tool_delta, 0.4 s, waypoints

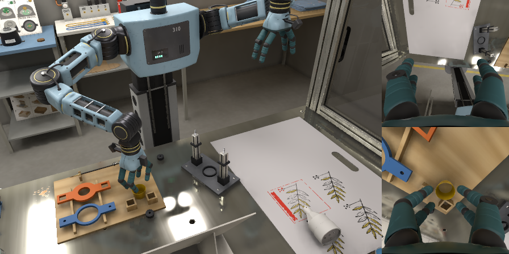R -205 720 730, -1 100 0, 50 0 87, 43, tips 19 -30 131, 19 29 131, -19 29 131, -19 -29 131. L 260 387 972, 0 100 0, -87 0 -49, 112, tips 19 66 131, 19 -66 131, -19 -66 131, -19 66 131. Base. Camera 794, -2 57 82, 100 4 0

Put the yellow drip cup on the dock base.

R498499500500500484502t500499500i500502500m500502500r500498500 B500500500
